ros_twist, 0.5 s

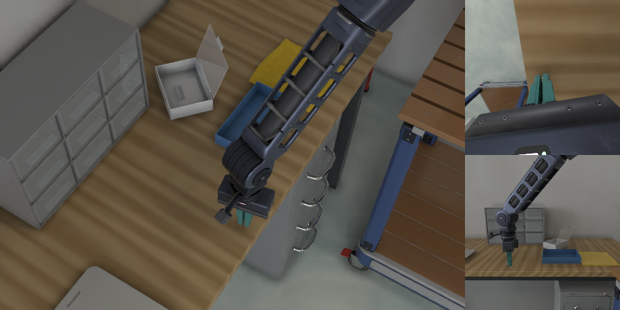R 486 687 27, 0 0 -100, 98 18 0, 4. Camera 135 1343 1337, 29 -49 -82, -85 -53 1

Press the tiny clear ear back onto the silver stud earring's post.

twist: {linear: {x: 0.000, y: 0.000, z: -0.015}, angular: {x: 0.00, y: 0.00, z: 0.00}}
gripper: {position: 0.006}
